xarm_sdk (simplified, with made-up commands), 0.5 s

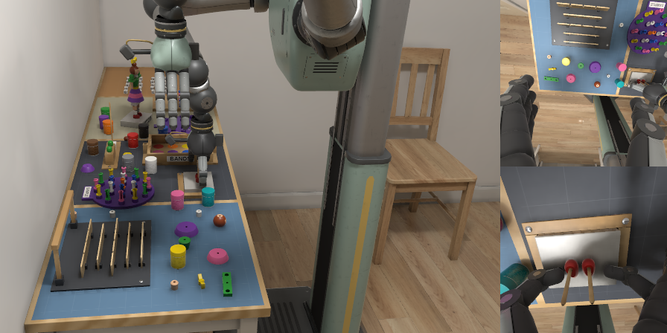R 321 -13 24, 0 0 -100, 0 -100 0, 48, tips 0 -33 129, 23 102 129, 0 32 131, -23 103 129. L 403 272 338, 0 0 -100, 0 -100 0, 126, tips 0 76 145, 23 -74 147, 0 -74 147, -23 -74 147. Base. Camera 421 1310 723, -16 -88 -44, -99 15 5
right.set_servo_cartesian([321.1, -13.0, 23.7, 179.9, -0.1, -0.2])
right.set_gripper_position(322)
right.move_thumb(0.0, -33.4, 128.9)
right.move_index(23.0, 102.1, 129.2)
right.move_middle(0.0, 32.1, 130.9)
right.move_ring(-23.0, 102.9, 128.8)
left.set_servo_cartesian([402.8, 271.5, 338.0, 179.9, 0.1, 0.0])
left.set_gripper_position(850)
left.move_thumb(0.0, 75.7, 144.9)
left.move_index(23.0, -74.0, 146.5)
left.move_middle(0.0, -74.1, 146.5)
left.move_ring(-23.0, -74.1, 146.5)
base.move(0.0, 0.0, 0.0)

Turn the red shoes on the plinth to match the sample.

right.set_servo_cartesian([326.4, -18.7, 23.8, 179.9, 0.0, 0.3])
right.set_gripper_position(324)
right.move_thumb(0.0, -33.0, 129.0)
right.move_index(23.0, 102.2, 129.1)
right.move_middle(0.0, 32.2, 131.0)
right.move_ring(-23.0, 103.0, 128.7)
left.set_servo_cartesian([402.9, 271.7, 337.9, 179.9, 0.1, 0.0])
base.move(0.1, 0.1, 0.0)
